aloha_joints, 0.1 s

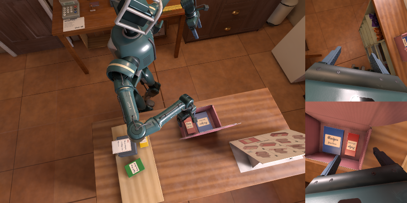R joints 93 59 -100 115 73 -83 91, 454 -276 992, 22 -13 -97, -54 -84 -1, 99. L joints 115 75 -84 139 90 -92 63, 368 265 1172, 50 0 -87, 0 -100 0, 88. Torso joints 449. Base. Camera 363 -617 1984, -14 37 -92, 95 31 -2
[2.007, 1.318, -1.462, 2.424, 1.573, -1.601, 1.107, 0.80, 1.621, 1.029, -1.737, 2.012, 1.280, -1.443, 1.588, 0.90, 0.449, 0.000, 0.000, 0.000]

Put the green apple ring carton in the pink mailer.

[2.007, 1.317, -1.462, 2.425, 1.573, -1.603, 1.108, 0.80, 1.618, 1.286, -1.741, 2.220, 1.260, -1.398, 1.320, 0.90, 0.449, 0.000, 0.000, 0.000]
